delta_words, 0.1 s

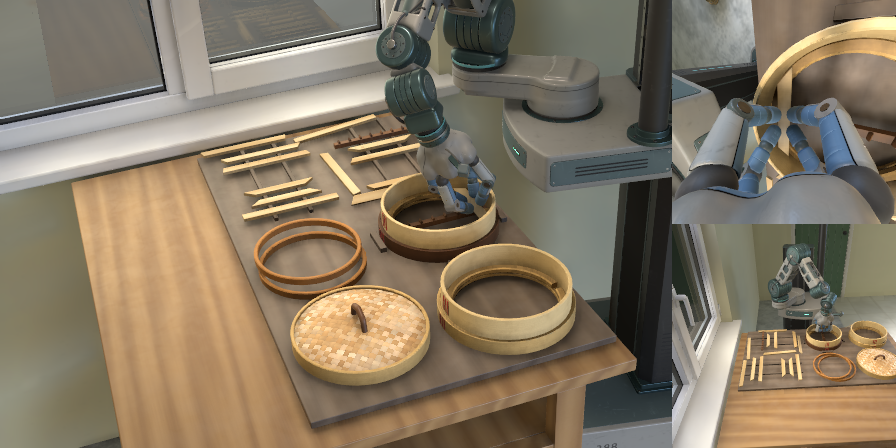R 166 982 1582, 39 91 12, -84 29 46, 17, tips 0 -18 156, 19 0 156, 0 18 156, -19 0 155. Base. Camera 1045, -4 54 84, 100 8 0

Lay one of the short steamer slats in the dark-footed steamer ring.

R right 0 open 7t500494501i505500501m500505501r496500501 B500500500
